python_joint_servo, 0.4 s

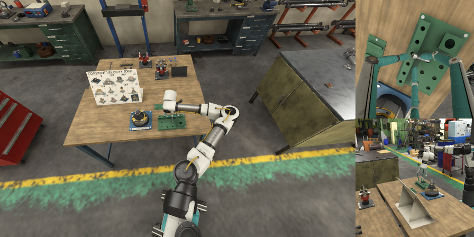R joints 88 120 -90 123 77 -82 -98, 251 -697 71, 5 -21 -98, -20 95 -22, 32, tips 0 -22 200, 19 11 199, -19 11 199. Torso joints 314. Base. Head -76 56. Camera 45 -81 987, 14 -54 -83, -97 -24 0
arm.servo_j([1.535, 2.096, -1.566, 2.150, 1.342, -1.434, -1.703])
arm.gripper.move(0.032)
arm.move_thumb(0.000, -0.022, 0.200)
arm.move_index(0.019, 0.011, 0.199)
arm.move_middle(-0.019, 0.011, 0.199)
torso.move(0.314)
base.move(0.000, 0.000, 0.000)
head.move(-1.325, 0.977)

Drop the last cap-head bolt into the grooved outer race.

arm.servo_j([1.527, 2.101, -1.576, 2.152, 1.332, -1.419, -1.741])
